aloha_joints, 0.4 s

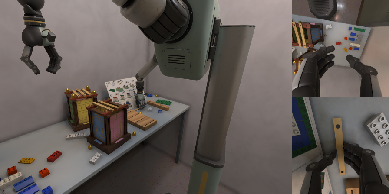R joints 63 35 -127 35 -37 24 -57, 538 -501 18, 0 0 -100, -97 24 0, 19, tips 0 -20 145, 23 17 146, 0 17 146, -23 17 146. L joints 137 49 -131 109 -77 26 45, 500 317 492, 1 -1 -100, 13 99 0, 31, tips 0 25 145, 23 -23 147, 0 -23 147, -23 -24 147. Torso joints 914. Base. Camera -96 644 604, 42 -84 -34, -89 -46 4
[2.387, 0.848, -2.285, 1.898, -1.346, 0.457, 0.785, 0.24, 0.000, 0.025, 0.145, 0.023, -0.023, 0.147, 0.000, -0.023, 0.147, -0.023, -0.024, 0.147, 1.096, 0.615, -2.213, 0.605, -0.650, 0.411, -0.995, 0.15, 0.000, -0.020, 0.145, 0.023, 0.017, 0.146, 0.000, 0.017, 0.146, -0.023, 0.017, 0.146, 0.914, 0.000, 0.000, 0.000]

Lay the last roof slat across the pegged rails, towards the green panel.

[2.388, 0.847, -2.285, 1.897, -1.347, 0.458, 0.785, 0.24, 0.000, 0.026, 0.145, 0.023, -0.023, 0.147, 0.000, -0.023, 0.147, -0.023, -0.024, 0.147, 1.088, 0.604, -2.219, 0.586, -0.652, 0.429, -0.996, 0.00, 0.000, -0.017, 0.145, 0.023, 0.010, 0.146, 0.000, 0.014, 0.146, -0.023, 0.011, 0.146, 0.914, 0.000, 0.000, 0.000]
